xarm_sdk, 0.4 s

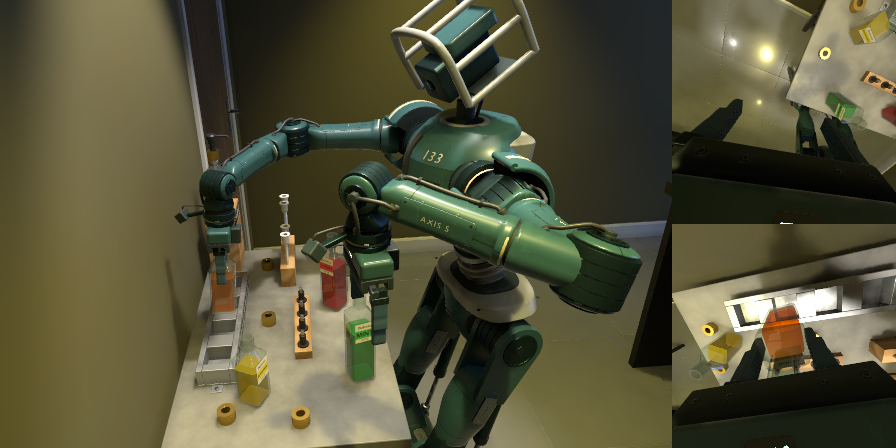R 562 -79 193, 8 7 -99, -10 -99 -8, 56. L 338 343 333, 0 -1 -100, 0 -100 1, 110. Base. Camera 520 992 821, -19 -88 -45, -97 22 -3
right.set_servo_cartesian([562.4, -78.7, 192.6, -175.5, -4.2, -5.8])
right.set_gripper_position(431)
left.set_servo_cartesian([338.4, 343.1, 332.8, 179.7, -0.1, -0.2])
left.set_gripper_position(850)
base.move(0.0, 0.0, 0.0)

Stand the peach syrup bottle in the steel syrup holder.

right.set_servo_cartesian([573.2, -79.9, 170.1, -175.3, -4.4, -8.6])
right.set_gripper_position(348)
left.set_servo_cartesian([338.2, 343.2, 333.0, 179.6, -0.1, -0.2])
base.move(-0.1, 0.0, 0.0)
